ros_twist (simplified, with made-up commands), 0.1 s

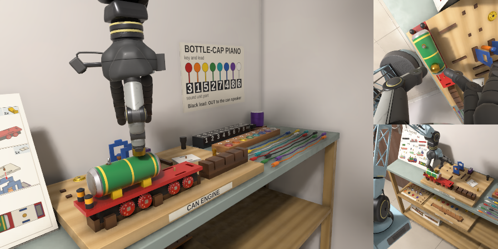R 677 202 174, 0 -1 -100, 92 -39 0, 39, tips 0 -32 176, 30 125 157, 0 30 178, -30 124 157. Camera 229 402 280, 80 -57 -19, -59 -81 -6

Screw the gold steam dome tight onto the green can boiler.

twist: {linear: {x: -0.002, y: 0.005, z: -0.001}, angular: {x: 0.02, y: 0.04, z: 1.93}}
gripper: {position: 0.039}
thumb: {thumb_x: 0.000, thumb_y: 0.000, thumb_z: 0.000}
index: {index_x: 0.000, index_y: 0.000, index_z: 0.000}
middle: {middle_x: 0.000, middle_y: 0.000, middle_z: 0.000}
ring: {ring_x: 0.000, ring_y: 0.000, ring_z: 0.000}
